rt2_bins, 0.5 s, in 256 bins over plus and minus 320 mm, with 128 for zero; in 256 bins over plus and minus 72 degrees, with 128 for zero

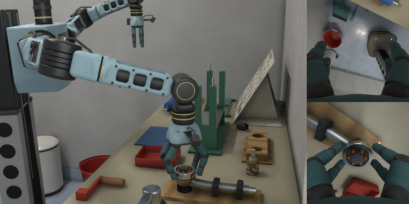R 483 -502 71, 0 0 -100, -98 -19 0, 53, tips 19 -35 131, 19 34 131, -19 35 131, -19 -35 131. L 402 404 316, 0 0 -100, 0 -100 0, 112, tips 19 66 131, 19 -66 131, -19 -66 131, -19 66 131. Base. Camera 357 -1327 485, 6 96 -26, 100 -7 -4

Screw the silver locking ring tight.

0 128 128 128 128 127 86 186 128 130 128 128 125 128 128 126 128 128 130 128 128 128 128 128 128 128 0 128 128 128 128 128 128 128 128 128 128 128 128 128 128 128
